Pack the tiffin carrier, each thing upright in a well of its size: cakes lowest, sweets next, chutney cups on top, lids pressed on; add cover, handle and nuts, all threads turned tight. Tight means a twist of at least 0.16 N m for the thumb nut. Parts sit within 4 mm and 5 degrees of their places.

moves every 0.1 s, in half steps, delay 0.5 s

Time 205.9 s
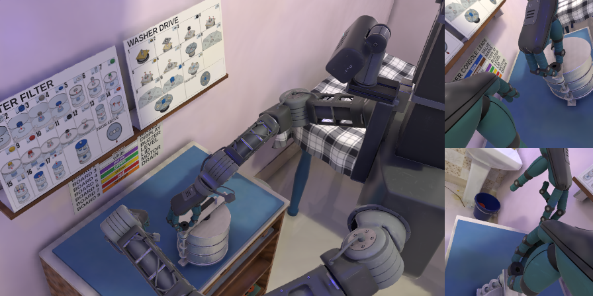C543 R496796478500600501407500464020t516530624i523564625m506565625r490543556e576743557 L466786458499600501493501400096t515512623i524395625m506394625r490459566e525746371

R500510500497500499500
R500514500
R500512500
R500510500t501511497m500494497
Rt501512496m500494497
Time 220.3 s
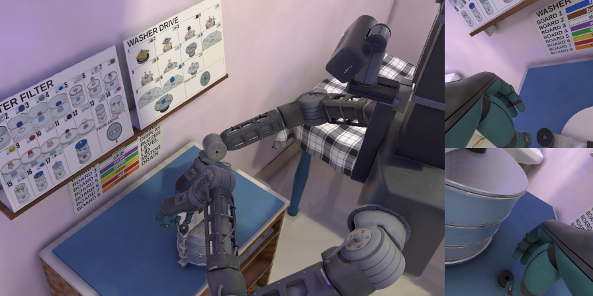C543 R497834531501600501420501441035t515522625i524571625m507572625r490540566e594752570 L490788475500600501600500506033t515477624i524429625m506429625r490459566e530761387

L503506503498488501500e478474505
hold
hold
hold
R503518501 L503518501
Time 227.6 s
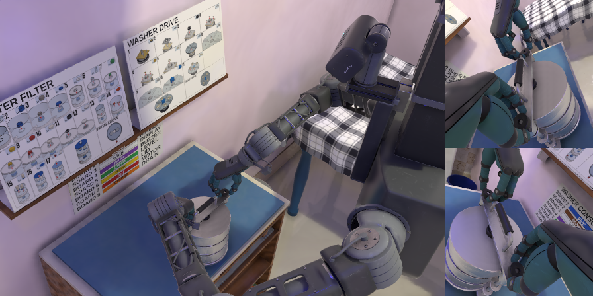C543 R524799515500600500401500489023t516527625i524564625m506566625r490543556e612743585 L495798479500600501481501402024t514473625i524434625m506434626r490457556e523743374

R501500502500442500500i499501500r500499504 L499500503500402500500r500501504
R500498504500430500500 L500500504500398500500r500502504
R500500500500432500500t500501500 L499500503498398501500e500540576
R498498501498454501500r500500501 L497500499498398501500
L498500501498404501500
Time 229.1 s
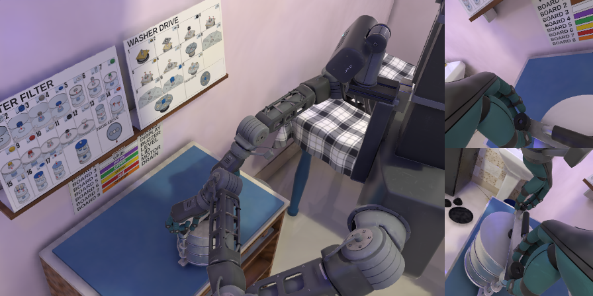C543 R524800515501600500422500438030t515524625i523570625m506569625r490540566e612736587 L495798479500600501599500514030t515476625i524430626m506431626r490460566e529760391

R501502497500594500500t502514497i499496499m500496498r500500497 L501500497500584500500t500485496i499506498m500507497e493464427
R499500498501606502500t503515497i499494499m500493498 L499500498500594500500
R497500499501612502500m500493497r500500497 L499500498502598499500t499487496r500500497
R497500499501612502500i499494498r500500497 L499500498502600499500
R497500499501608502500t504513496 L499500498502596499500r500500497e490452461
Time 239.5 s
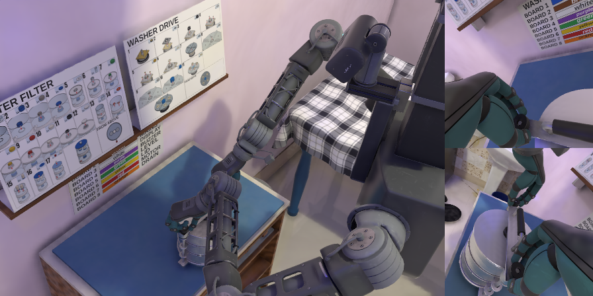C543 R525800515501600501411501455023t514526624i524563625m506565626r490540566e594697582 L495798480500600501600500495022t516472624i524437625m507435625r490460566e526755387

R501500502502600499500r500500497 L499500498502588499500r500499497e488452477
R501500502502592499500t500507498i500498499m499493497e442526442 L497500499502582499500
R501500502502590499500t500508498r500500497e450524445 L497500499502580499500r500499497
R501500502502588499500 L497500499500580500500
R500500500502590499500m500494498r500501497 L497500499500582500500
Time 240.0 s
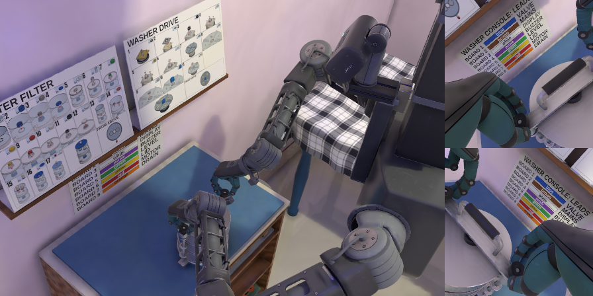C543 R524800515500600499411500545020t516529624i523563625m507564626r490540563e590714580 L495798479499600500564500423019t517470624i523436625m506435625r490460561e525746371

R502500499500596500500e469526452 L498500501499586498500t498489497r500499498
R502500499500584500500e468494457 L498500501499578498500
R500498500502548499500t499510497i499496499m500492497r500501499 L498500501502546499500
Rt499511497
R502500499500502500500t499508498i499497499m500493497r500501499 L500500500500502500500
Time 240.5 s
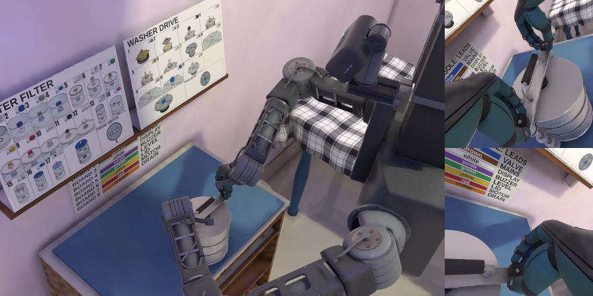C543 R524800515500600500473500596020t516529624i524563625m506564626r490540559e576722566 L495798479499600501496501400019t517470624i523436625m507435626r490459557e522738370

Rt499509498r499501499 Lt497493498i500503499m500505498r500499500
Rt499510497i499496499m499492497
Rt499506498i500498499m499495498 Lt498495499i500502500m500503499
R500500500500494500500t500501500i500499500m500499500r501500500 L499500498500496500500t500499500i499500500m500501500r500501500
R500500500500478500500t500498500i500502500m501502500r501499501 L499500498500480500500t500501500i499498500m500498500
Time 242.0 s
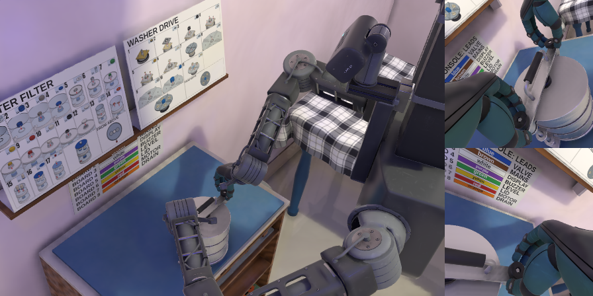C543 R524800515500600500448500585029t516525624i524568625m507570626r490541558e575716566 L495798479500600500519500402030t516475625i523431626m507430626r490458556e522738369

R501498502500390500500e543448525 L501500502500400500500r500500503
R498500501498406501500 L498498501498414501500r500500502
R496498502497424499500 L498500501498432501500
R498500501497436499500 L500502500498442501500
R496498502498448501500e470434456 L502500499498452501500
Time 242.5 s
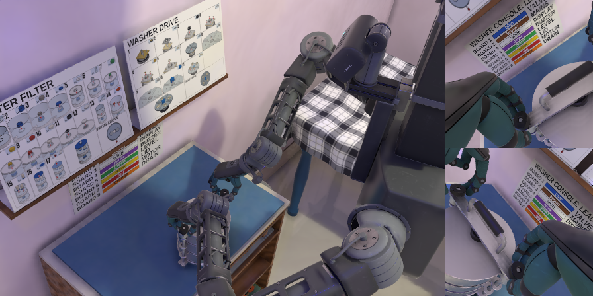C543 R525800515501600500401501514030t515525624i524569626m507570625r490540565e588706579 L495799479501600501583500444030t516475625i523431626m507430625r490460563e524745372

R496498502500470500500e482464473 L500500500498472501500
R497498499500490500500e493486490
R501500497500498500500
L500500500500500500500
hold
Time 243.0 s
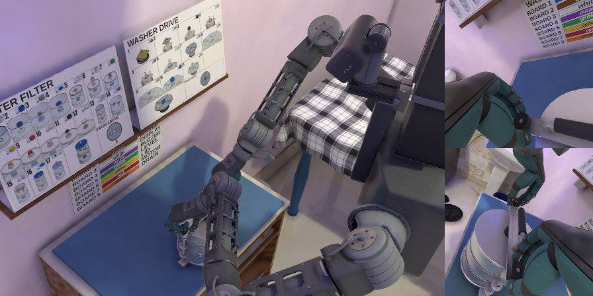C543 R525800515501600500417501444030t515525624i524569626m507570625r490540566e592692578 L495799479500600501600500508030t515475625i523431626m507430625r490460566e525754387

Rt500504501i500494500m499495500 Lt500495500i500506500m499505500
R502500499500504500500 L501500502500504500500
R502500499500506500500t500504500i500493500m500495500 L500500504500506500500t500495500i500506500m500505500
R500500500500508500500t500500499i500493500m500495500e517530523 L499500503500508500500t500500499i500501499m500505500
R500502500500518500500t500503499i500497499m500499499 L500500500500518500500m500502500
R502502499499546498500t501509498i499497498m500498499r500500499 L500500500500542500500t501494499i500504499e494480461
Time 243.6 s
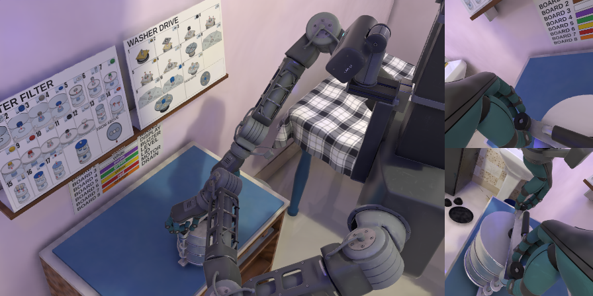C543 R524800515500600501423501437030t515525624i524569626m507570625r490540566e589687575 L495798479500600501599500516030t515475625i523431626m507430625r490460566e525755391

R503502501500572500500t502515497i499496498m500497498r500500497 L500500500500564500500t501488498i499506499m500501499r500500497
R501500502501592502500t502515496i499494498m500494498e512582517 L500500500499580498500t500491499
R499500503501604502500t502513497i499493498m500493497r500500497 L502500499499592498500t500490498m500502499r500500497
R496500502500610500500t501511497m499492497r500500497e452548469 L500500500502598499500i499507498m500503498r500500497e501458432
R499500503500612500500 L500500500502600499500t500489497m500504498
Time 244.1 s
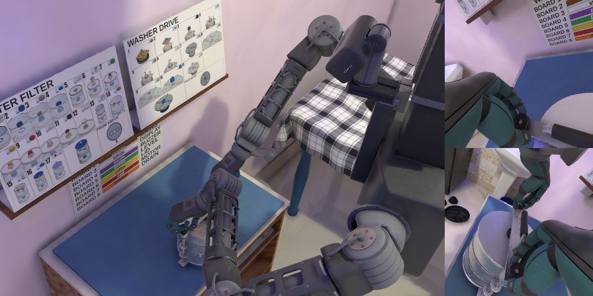C543 R524800515500600500418501443022t515526624i524562626m506564626r490540566e593693580 L495798479500600501600500508023t515474624i524435625m506436625r490460566e525754389

R499500503503606501500r500500497e433536446 L500500500502596499500t501488497i499508498m500505498r500500497e493450464
R501500502503598501500 L500500500502588499500t501487496r500499497
R501500502502592499500r500501497e443522444 L500500500502582499500i499509498
R501500502502588499500 L500500500500578500500r500499498
R501498502502586499500e458524448 L500500500500578500500t501488497r500499498
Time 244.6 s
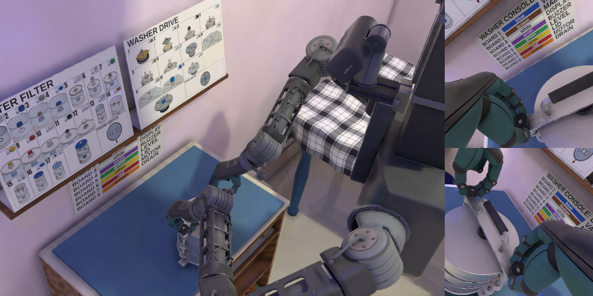C543 R524800515501600499402501519019t515530624i524562625m507565625r490540562e593713582 L495798479500600500581500441020t515471624i524435626m506436625r490460562e524746373

R503500501502590499500r499501498 L500500500500580500500
R503500501500596500500e469524452 L501500502499586498500
R503500501500584500500e472500460 L501500502500578500500
R503500501500548500500 L501500502502546499500
L502500499
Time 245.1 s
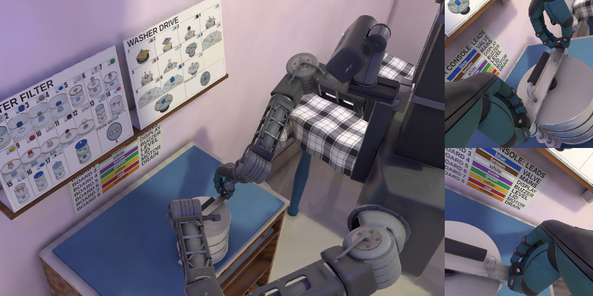C543 R524800515500600500451500587019t515529624i524562625m506565625r490541558e578721569 L495798479500600501516501401020t515471624i524436626m506436625r490459558e522737369

R502500499499502498500 L502500499500502500500t499491498i499507498m500502499r500499499
hold
hold
R502500499500494500500t500507498i499496499m500496499r500501500 L500500500500496500500t500495499i499504499
R502500499500486500500t500501500i500499500m500499500r500501500 L501500502500488500500t500499500i500501500m500501500
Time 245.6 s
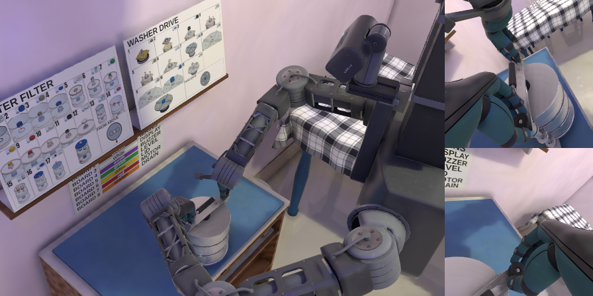C543 R524800515500600500519500598019t515529624i524562625m506565625r489542556e571725559 L495798479500600501455501410020t516471624i524436626m506437625r490458556e519738379

R502500499500454500500t500498500i500502500m500502500r500499500e508476518 L502502499498460501500t501501500i500498500m500498500
R502500499500422500500t500496500i500504500m500504500r500499500 L502502499498432501500t501503500i500496500m500496500
R502500499500406500500t499496500i500504500m500505500e521452539 L502502499500418500500t501504500i500495500m500495500
R501500502500408500500m500502500 L503500501502420499500
R499498503500412500500 L501498502502422499500i500497500m500499500r500502504e511504476
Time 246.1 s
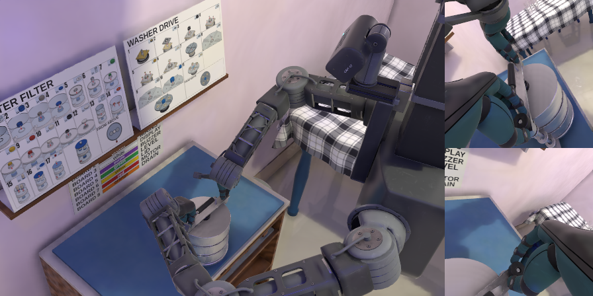C543 R524800515500600500520500598019t516529624i524562625m506565625r489542556e571725558 L495798479500600501455501410021t515472625i524436626m506436625r490457555e519738379

R500498500500414500500i500502500r500499504 L501498502500422500500t500500499r500503506
R502500499498414501500i499502500r500499505e544464546 L501500502500420500500i500500499m500499500r500503507
R501500502498408501500r501498506 L500500500500416500500m500499500r500501506
R499498503500398500500r501499506e561466552 L500500500500408500500r500500504
R501500502500392500500e561462546 L501500502501402502500r500500503
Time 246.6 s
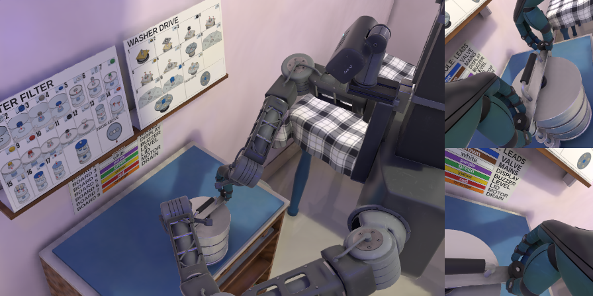C543 R524800515500600500459500591029t516525625i525567626m506570625r489542556e575716566 L495799479500600500508500400030t515476625i524431626m506431625r490457555e521736370

R501500502498388501500m500501500r500500503 L499500503501398502500
R500500500497392499500e529442512 L496500502500402500500r500500501
R498500501497398499500 L498502501498408501500
R496498500498412501500 L500498500498420501500
R494496502499448503500e470432456 L502500499498450501500
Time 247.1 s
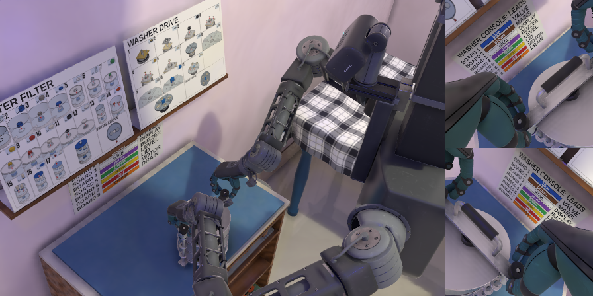C543 R524800515500600501405500532030t516524625i524569626m506569625r490540563e587708578 L495799479501600500572500431031t515476624i524430625m506430625r490460564e523742371

R496496502
R500500500499498498500
hold
hold
R500500500500504500500t499506500i500493500m500495500 L500500500499504498500t500496500i500504500m500504500
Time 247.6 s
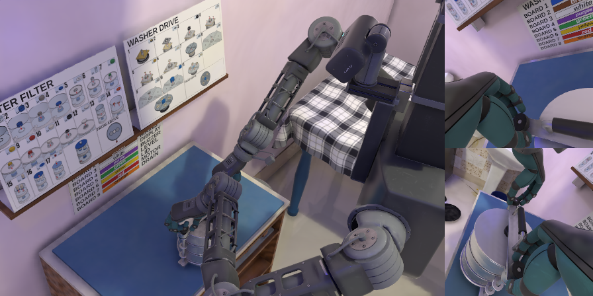C543 R525801515501600501417501444030t516524625i524569626m506570625r490540565e591691577 L495799480500600502600500506031t515476624i524430625m506430625r490460566e524752388

R500500500500506500500e512522519 L499500498499506498500
R499500498500508500500i500493500m500495500e517528525 L497500499500508500500i500504500m500504500
R499502498500514500500t500500499i500498499m500495500 L500500500500512500500t499497500i500504500m500504500
R501502497500534500500m500495500 L500500500500532500500i499504500m500504500e494484472
R502502499500556500500t501504499i500497499m501500500 L500500500500552500500t499500500i499500500m500501500
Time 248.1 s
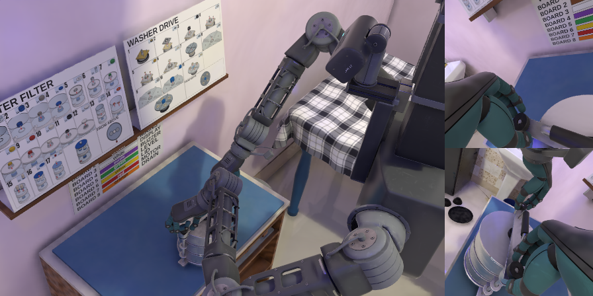C543 R524800515500600500422501437030t516524625i524569626m506570625r490540565e588686574 L495799479500600501599500515031t515476624i524430625m506430625r490460566e524753391

R503502501500572500500t501509498i499495499m500499498 L502500499500564500500t500495499i499501499m500502499r500500499
R501500502500586500500t502514497i499493498m500495497r500500497 L502502499500576500500t501490497i499503498m500503498r500500497
R499500503501600502500t502514497i499492498m499492497e469554483 L500500500502590499500t501490497i500505499m500504498e501460432
R498500501501610502500i499491498r500500497 L499500498502598499500t500490497i500505499m500505498r500500497
R498500501501612502500r500500497e432538449 L500500500502598499500r500500497
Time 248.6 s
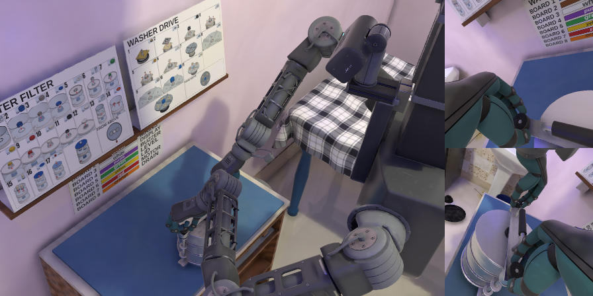C543 R524800515501600501414501448023t514526624i524563625m506563626r490540565e593696581 L495799479500600500600500502022t515472624i524435625m506435625r490460566e524751388

R500500500502604499500m500494498 L500500500502590499500t499490498i499506499m500506498e493454473
R500500500502592499500i498493498r500500497 L498498501502582499500r500500497
R500500500502586499500e449524448 L498498501500578500500
R500500500502584499500r500501497 L500500500500576500500t500491498i499504499r500499497
R500500500502584499500t503512497i498493498m500495498e462526451 L500500500500574500500t499492498m500505499
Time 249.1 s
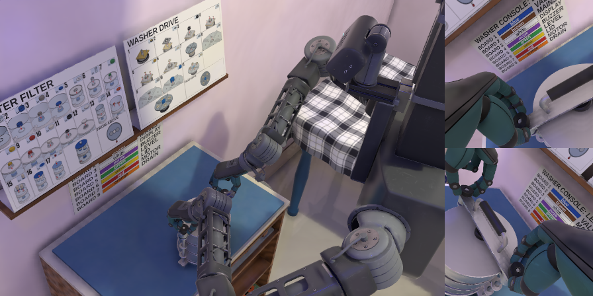C543 R524800515500600500403500525019t514528624i525562626m506564625r490540563e591713581 L495799479500600500577500436020t516470623i524435625m506435625r490460563e523743372

R500500500500588500500t503510498i499494498m500496498 L500500500500578500500t499490497m500505498r500499498
R500500500499594498500r500501499e469518454 L500500500500586500500t499489497i499505498m500506498r500499498
R502500499499580498500m500495498e473496462 L500500500502574499500t499490497r500499499
R500500500500544500500t502511497i498492498r500501499 L501498502502542499500t499490497r500498499
Rt502512497m500494498r500501499
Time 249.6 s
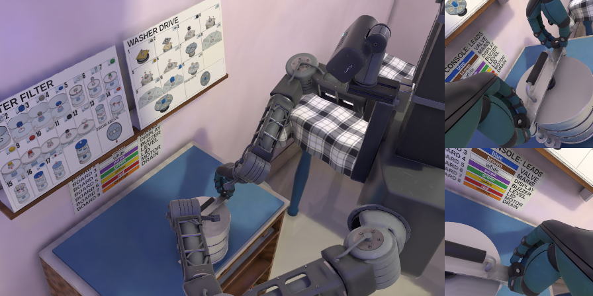C543 R524800515500600500454500589019t514529624i524562626m506564625r490540559e577721568 L495799479500600500514500401020t516471624i524436625m506436625r490460559e521735370

Rr500501499 Lt499491497i500504499m500505498
Lt499493499i500502500m500503499
Ri498491497
Lt499493498
Lt499492498
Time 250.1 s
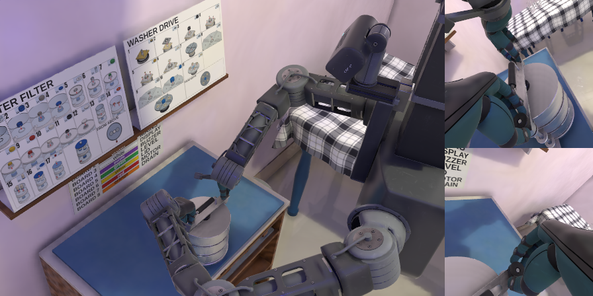C543 R524800515500600500519500598019t515529624i525562626m506564625r490542557e571724559 L495799479500600501456501410020t516471624i523436625m506436625r490458556e519737379

L500498500
Rt502513496m500494497
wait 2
R500500500500498500500t501507499i499495499m500496499 L500498500498496501500t499496499i500501499m500502499
R502500499500488500500t500501500i500499500m500499500 L501498502500488500500t500499500i500501500m500501500
R502500499500456500500t500498500i500502500m500502500e506478515 L500498500500460500500t500502500i500498500m500498500
R502500499500424500500t500496500i500504500m500504500 L500500500500432500500t500504500i500496500m500496500
R500500500500410500500t500495500i500508499m500506500r500499502e519456535 L502500499500420500500i500496500
R500500500500412500500i499506499r500499505 L502500499500422500500t500502500
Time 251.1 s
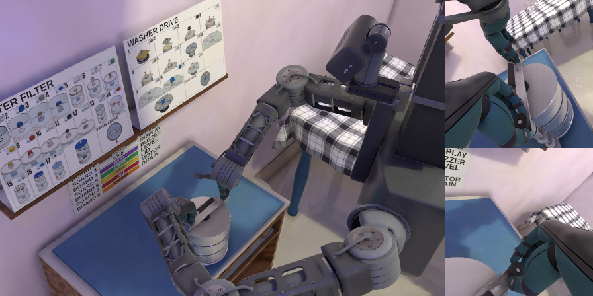C543 R524800515500600500519500598019t515529624i525562626m506564625r490543556e571724559 L495799479500600501455501411021t516471624i524436625m506436625r490457556e519737379

R500500500500416500500t500499500i499503499m501502500r500498508 L503500501500424500500i500498500m500499500r500502504e511506476
R501500502500416500500i499500500r500498506 L501500502500424500500m500499500r500503506
R501500502500414500500r500499505e545466548 L500502500502422499500r500503507
R501500502500410500500m500499500e552466550 L500500500500418500500r500501506
R500500500500400500500e559464551 L500500500500408500500
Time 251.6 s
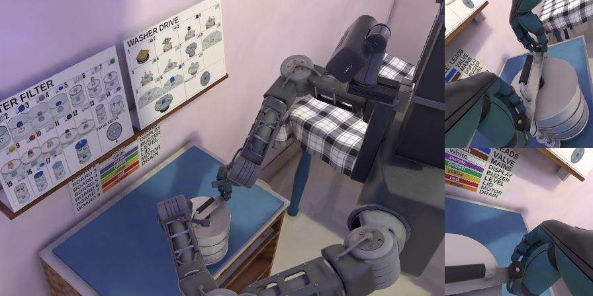C543 R524800515500600500467500594030t515524625i525568626m506569625r490542557e573718564 L495798479500600501501501400029t515476624i524432625m506432625r490457556e520734372

R501500502500392500500r500500501e562460547 L501500502500402500500r500500503
R501496502498388501500 L500498504501398502500
R498500501497394499500e533446516 L499502503498404501500
R498500501497408499500 L500500500498416501500
R497500499498420501500 L499500498498426501500
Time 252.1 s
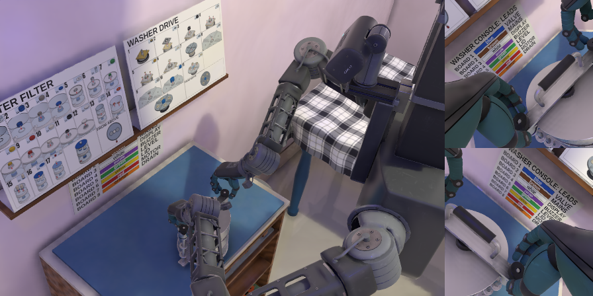C543 R524800515500600500410500543031t515524625i524570625m506570625r490540565e583709575 L495799479500600500565500424030t515476624i524431625m506431625r490460564e522738369

R498498501498440501500e470430456 L499500498498444501500
R496496502500468500500 L501502502498470501500
R497498499500490500500 L500500500
hold
hold
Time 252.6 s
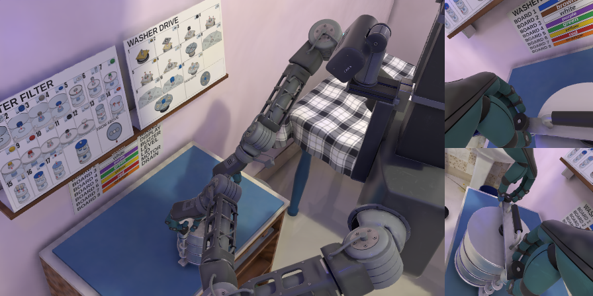C543 R525801515501600501411501455031t515524625i524570625m506569625r490540566e593696581 L495798480500600501600500495030t515476624i524431625m506430625r490460566e522748384

hold
R500500500500504500500t500505500i500495500m500495500 L498500501499504498500t500495500i500504500m500505500
R500500500500506500500 L498500501499506498500
R500500500500508500500t500505500i500495500m500495500 L500500500500508500500t500495500i500504500m500505500
R500500500500512500500t500501500i500495500m500495500e521538528 L500500500502512499500t500498500i500504500
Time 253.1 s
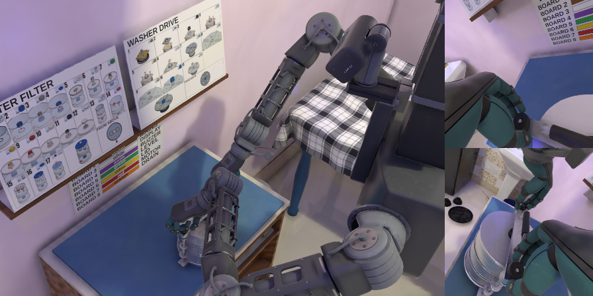C543 R525800515500600501422501437031t515524625i524570625m506569625r490540566e589687574 L495798479500600501599500515030t515476624i524431625m506430625r490460566e523751391

R502502499500534500500t500503499i500498499m500499499 L500500500502532499500t500501500i500502500m500501500e496482469
R503502501500556500500t501509498i499497499m500498499r500500499 L500500500500552500500t500495499m500503499r500500499
R501502502500572500500t502514496i499496498m500496497r500500497 L502500499500564500500t500489497i499503499m500505498r500500497
R500500500500588500500i499494499m500494498e498568505 L502502499500576500500t501486496i499505498m500507497
R498500501500602500500t503513497m500493498r500500497e466552482 L500500500500590500500i499506498r500500497
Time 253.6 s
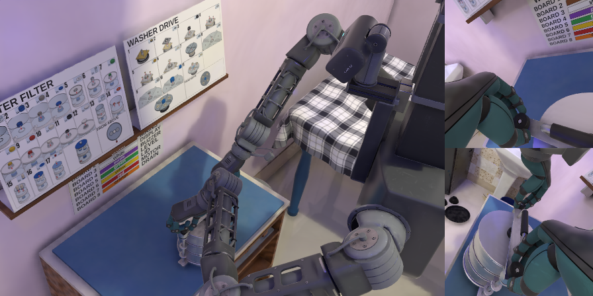C543 R524800515500600501419501441023t515527625i524565626m506565626r490540566e590689576 L495798480500600500599500510023t515472625i524434625m506434626r490460566e523751390

R498500501501610502500i499493498r500500497 L500500500502598499500r500500497
R498500501501610502500e433538450 L500500500502598499500t500489497e499454452
R500500500503602501500m499495498r500500497 L500500500502590499500r500500497
R500500500502590499500 L501500502502582499500r500499497e489456490
R500500500502584499500t503514496r500501497e449524448 L501500502502576499500
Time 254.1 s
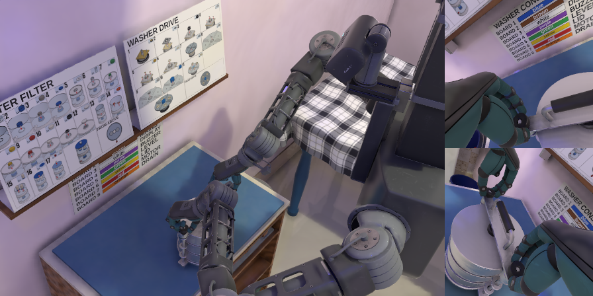C543 R525800515501600500400501496020t514529624i524565625m507564625r490540563e596708584 L495799479500600500591500459020t516470624i524435625m506436625r490460563e522745379

R500500500502582499500e454520448 L501500502500574500500
R500500500502582499500 L501500502500574500500r500499498
R500500500500586500500r500501499e470534456 L501500502500576500500
R498500501500590500500e469522454 L501500502500582500500
R498500501500582500500e468498455 L501500502500576500500r500499499
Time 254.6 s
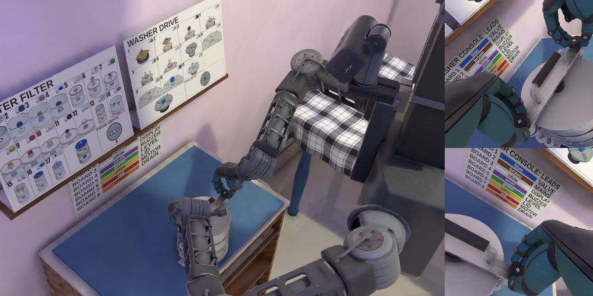C543 R524800515500600499434500576020t514529624i524564625m506563625r490540559e583719574 L495799479500600501534501406020t515470624i524435625m506436625r490459559e521735369

R500500500500550500500t503512497r500501499 L501498502502548499500
R500498500500518500500
hold
hold
R500500500500500500500
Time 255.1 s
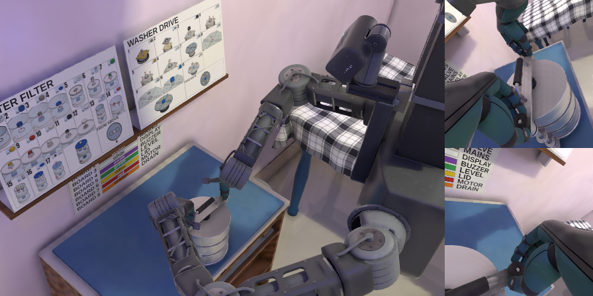C543 R524800515500600500505500600020t515529624i524564625m506564625r490542557e573725562 L495799479500600500467500405020t516470624i524435625m506436625r490458557e519733375

Rt502511497 Lt500489497i499505499m500504499r500499500
R500500500500498500500t501505499i499497499m500498499 L503500501500498500500t500495499i500502500m500502500
R498500501500492500500t500499500i500501500m500501500 L503500501500494500500t500501500i500499500m500499500r500501500
R498500501500468500500t500497500i500503500m500503500e501478508 L503500501500470500500t500502500i500497500m500497500r500501500
R500500500500434500500t500496500i500504500m500504500 L502500499498440501500t500503500i500496500m500496500
R500500500500414500500 L502500499500424500500i500497500m500497500
R503500501500414500500e526464539 L503500501502424499500i500499500e510492463
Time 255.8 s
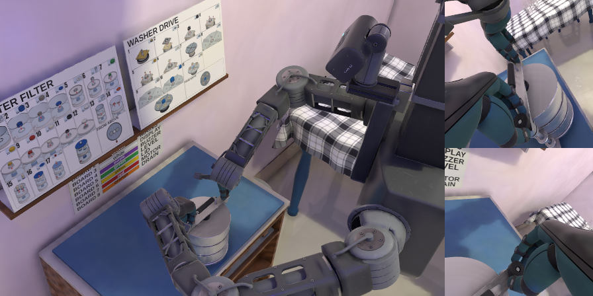C543 R524800515500600500520500598020t515529624i524565625m506564625r490543556e571725558 L495799479500600501455501411020t516471624i524435625m506436625r490457556e518735379

R501500502500418500500t500499500m500501500r500499504 L501500502502426499500m500498500r500501504
R500500500500420500500r500498506e534464544 L500500500500426500500i500499500r500502506
R500500500500418500500r500497507 L500500500500424500500r500502506e508518494
R502500499500416500500r500499505 L500502500500424500500r500501506
R503500501500408500500r500500504e554466551 L501502502500416500500
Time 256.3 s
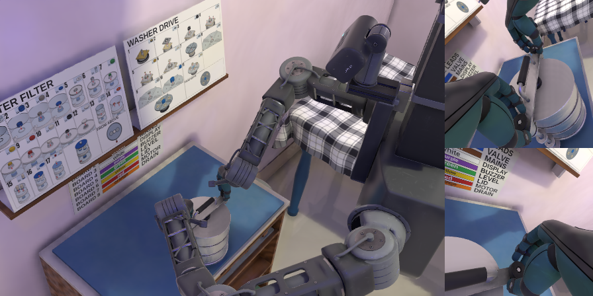C543 R524800515500600500473500596029t515525624i524569625m506568625r490543556e573719563 L495799479500600500495500400028t515475624i524432625m506432625r490458556e519732373

R501498502500398500500e561460550 L499498503500406500500
R499498503499390498500e560456544 L499498503500400500500r500500501
R499500503497388499500r500500501e547450528 L498498501501398502500
R498500501498400501500 L500500500498408501500
R498500501498414501500 L498500501498422501500
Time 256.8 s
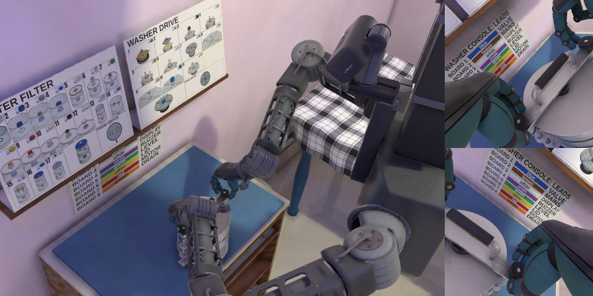C543 R524800515500600501415500552030t515525624i524569625m506569625r490540564e582711573 L496799479500600500557500418030t515475624i524431625m507431625r490460564e522735369

R500500500499424498500e470418456 L500502500498432501500
R496496502498450501500 L500500500498454501500
L500500500498480501500
R500500500500496500500
hold
